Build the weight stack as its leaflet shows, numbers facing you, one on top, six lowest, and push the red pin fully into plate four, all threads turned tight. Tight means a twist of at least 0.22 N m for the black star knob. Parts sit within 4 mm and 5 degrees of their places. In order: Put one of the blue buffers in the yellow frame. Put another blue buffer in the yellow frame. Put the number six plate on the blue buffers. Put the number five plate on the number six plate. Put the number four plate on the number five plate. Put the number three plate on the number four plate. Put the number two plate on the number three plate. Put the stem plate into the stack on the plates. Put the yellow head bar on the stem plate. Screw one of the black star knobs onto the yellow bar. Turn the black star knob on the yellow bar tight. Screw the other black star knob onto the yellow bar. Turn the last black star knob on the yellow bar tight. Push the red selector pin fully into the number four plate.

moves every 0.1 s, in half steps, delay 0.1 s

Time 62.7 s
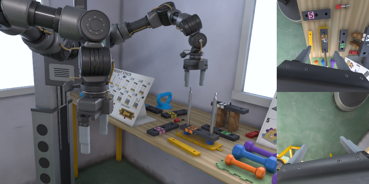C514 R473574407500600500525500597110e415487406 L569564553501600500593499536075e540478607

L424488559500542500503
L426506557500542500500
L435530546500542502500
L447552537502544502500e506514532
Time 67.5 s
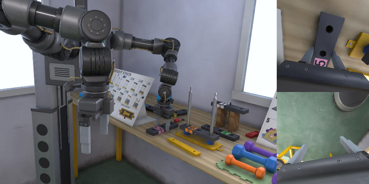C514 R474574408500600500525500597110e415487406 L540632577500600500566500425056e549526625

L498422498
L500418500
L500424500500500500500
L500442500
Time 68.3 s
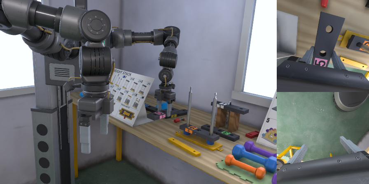C514 R473573408500600500525500597110e415487406 L540611576500600500566500425056e549510627

hold
hold
L498478500500504500500
L498464500500510500500
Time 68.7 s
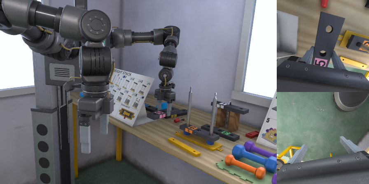C514 R474573408500600500525500597110e415487406 L540611577500600500566500425056e549509627

L500438498500522500500
L500416500500532500500
L498394500500540498500
L498382500500546498500e477412514
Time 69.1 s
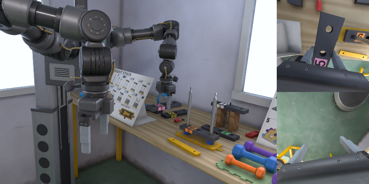C514 R474574407500600500525500597110e415487406 L540599577500600500551500414056e548501629

L498376500500548500500e469404514
L498376498500548500500e465406516
L504378496500550498500e465416514
L511388493500548498500e465428508
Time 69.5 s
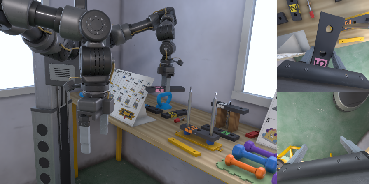C514 R473573407500600500525500597110e415487406 L540575576500600500518500402056e543483632

L523408482500548500500e470440494
L538426471500548500500e480456477
L557450456498546500500e491472457
L570468447498544498500e496484442
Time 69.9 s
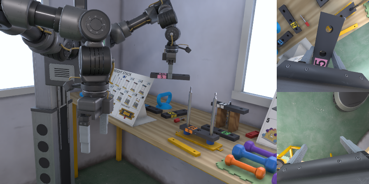C514 R473573408500600500525500597110e415487406 L546558572499600500481500402056e537471631

L578482443500544498500e501494428
L580488439500544498500e501500420
L578494441498542498500e500504416
L574496445498538498500e498510416
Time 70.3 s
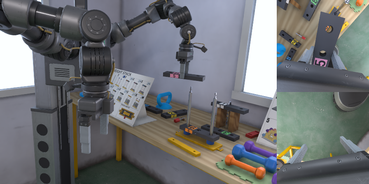C514 R474573407500600500525500597110e415487406 L562557560499600500450500413056e537470617

L567500450500534498500e495516420
L559504456500530498500e493518423
L546512465498526498500e496522438
L536514474498520498500e499522452
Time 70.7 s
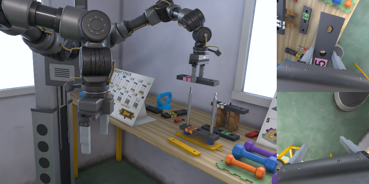C514 R474574407500600500525500597110e415487406 L576559549499600500430500428056e537474600

L525520484500512498500e500524464
L517522491500508498500e504522476
L506524496e505518488
L502520498e506516496
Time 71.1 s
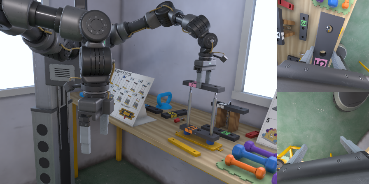C514 R474574407500600500525500597110e415487406 L581566545500600500424500435056e537480592

L498516500e504512498
L496510502e504508500
L496502502e502504500
L496496502
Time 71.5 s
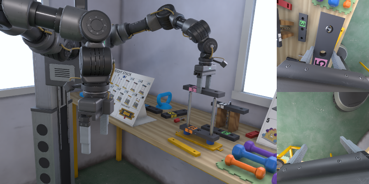C514 R474574407500600500525500597110e415487406 L581571545500600500424500435056e538484591

hold
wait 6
L496488502
L494488502
hold
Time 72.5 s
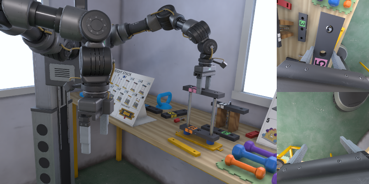C514 R474574407500600500525500597110e415487406 L581572545500600500424500435056e539484592

L496488500
hold
hold
L498492500500502500500
L496496500
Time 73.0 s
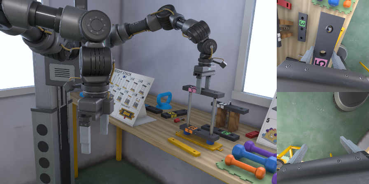C514 R474574407500600500525500597110e415487406 L581571545500600500424500435056e539484592

L496504500
L496512500
L498528500
L498542500
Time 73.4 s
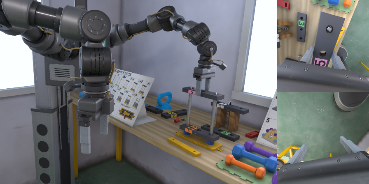C514 R474574407500600500525500597110e415487406 L581574545500600500423500436056e539486592

L496560502498500502500
L496570502496500506500
L496580502493500508500e520574507
L498582500494500506500e516580503
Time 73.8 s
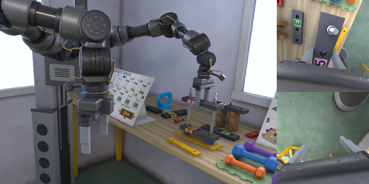C514 R474574407500600500525500597110e415487406 L580588545498600498423497436056e542496592

L496582502496500504500e508564499
Re500504500 L496578502e503562488
L496568500e501556490
L496552500e499548492
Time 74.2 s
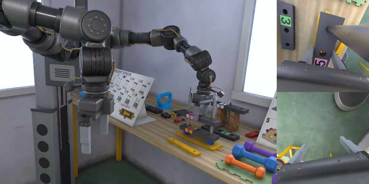C514 R474574407500600500525500597110e415488406 L581608545495600495424493436056e545512591

L496536502
L498516500
L498502500
L496494500
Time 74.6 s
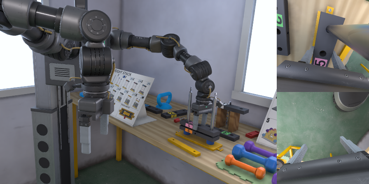C514 R474574407500600500525500597110e415487405 L581618545495600495424493436056e544520590

hold
hold
L498500500500500500516
hold
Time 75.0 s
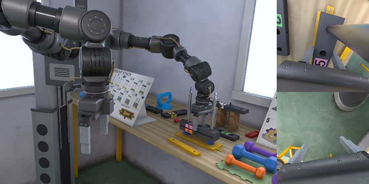C514 R474574407500600500525500597110e415487405 L580619545495600496424494436056e544521589

hold
hold
L498500502
hold
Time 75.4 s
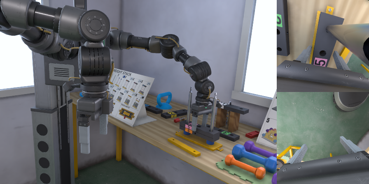C514 R473574407500600500525500597110e415487405 L580619545496600496424494436072e544521589

L500498502
L500490500
L500476500
L500452500
